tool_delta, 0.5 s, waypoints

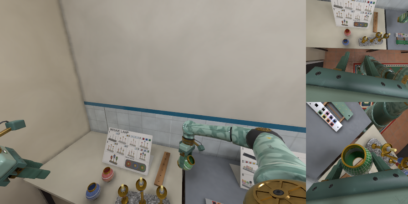R 194 543 447, -7 97 -24, -71 -22 -66, 82. L -351 307 224, 23 86 45, 89 0 -45, 45. Base. Head -36 20. Camera 808, 0 34 94, 100 0 0

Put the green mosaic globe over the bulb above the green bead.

R523523521479501573491 L500500500 B500500500 E500500
